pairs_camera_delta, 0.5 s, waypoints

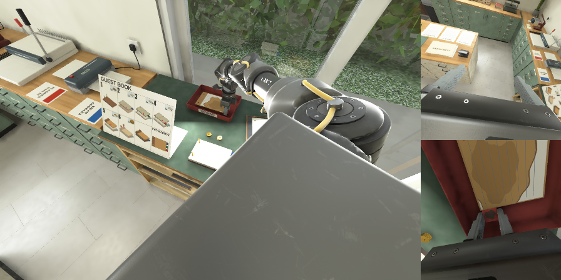R 95 -170 997, 0 56 83, 40 -76 52, 29. L -641 267 -26, -75 1 66, 44 -74 51, 110. Base. Head -46 56. Camera 754, 0 -56 -83

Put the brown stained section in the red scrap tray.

R: position x=+0 y=+3 z=+6 grip=+15 | L: position x=+0 y=+1 z=+0 rotation rx=+0.1 ry=+0.0 rz=+0.0 | base forward=+0 left=+0 turn_left=+0.0 | head pan=+0.1 tilt=+0.0
